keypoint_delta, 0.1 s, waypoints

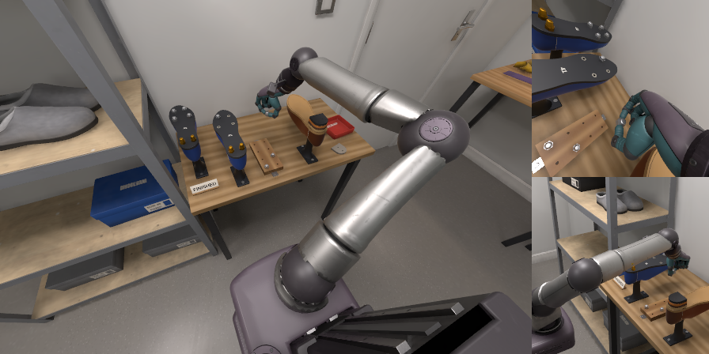R 6 439 623, 0 100 0, -76 0 65, 5, tips 18 33 106, 18 60 108, 7 45 63, -10 42 56, -22 41 51. Base. Camera 626, 0 79 61, 100 0 0

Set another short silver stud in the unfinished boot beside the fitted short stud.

R368476522497501502505501496t500507497i501492496m500499501r500500500l501499502 B500500500
